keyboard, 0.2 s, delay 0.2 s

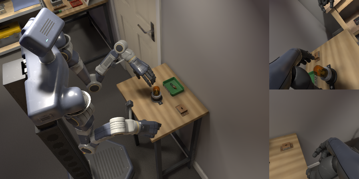R -18 1026 629, 14 82 56, 97 0 -24, 20, tips 15 23 124, 15 72 125, 7 43 74, -10 40 66, -22 39 59. L -51 1046 937, 25 97 -3, -65 19 74, 90, tips 15 5 125, 21 -99 126, 4 -99 125, -13 -99 122, -28 -98 106. Base. Camera 1197, -8 76 64, 99 10 0

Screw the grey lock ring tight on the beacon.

R> x1 L> a30 r10 w7 k2 q4 l7
